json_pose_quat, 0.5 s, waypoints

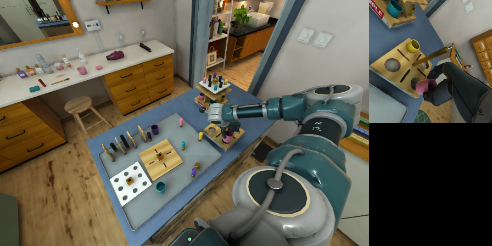R 345 -520 119, -27 -1 -96, 6 -100 -1, 36, tips 15 22 124, 24 72 125, 6 74 125, -10 42 56, -22 42 51. Base. Head -39 48. Camera 155 -57 716, 50 -42 -76, -63 -78 1
{"arm": {"position": [0.345, -0.520, 0.119], "rotation": [0.000, 0.991, 0.030, -0.134], "gripper": 0.036, "thumb": [0.015, 0.022, 0.124], "index": [0.024, 0.072, 0.125], "middle": [0.006, 0.074, 0.125], "ring": [-0.010, 0.042, 0.056], "little": [-0.022, 0.042, 0.051]}, "base": [0.000, 0.000, 0.000], "head": [-0.683, 0.837]}

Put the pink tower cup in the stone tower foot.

{"arm": {"position": [0.344, -0.525, 0.098], "rotation": [0.002, 0.991, 0.026, -0.134], "gripper": 0.021, "thumb": [0.016, 0.038, 0.120], "index": [0.023, 0.065, 0.124], "middle": [0.006, 0.066, 0.123], "ring": [-0.010, 0.043, 0.056], "little": [-0.021, 0.042, 0.051]}}
